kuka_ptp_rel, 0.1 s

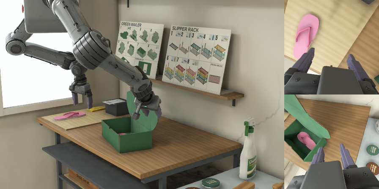R joints 22 59 -65 107 -19 -9 47, 413 -161 204, 39 62 -68, 82 -57 -4, 45. L joints -45 20 22 111 -41 -60 78, 166 445 108, 7 17 -98, 68 -73 -8, 94. Torso joints 681. Base. Camera -10 -1869 695, 21 95 -23, 98 -22 0

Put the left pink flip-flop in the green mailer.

L: PTP_REL {A1 -1.70, A2 1.42, A3 2.32, A4 -2.22, A5 -1.93, A6 4.75, A7 -2.17}
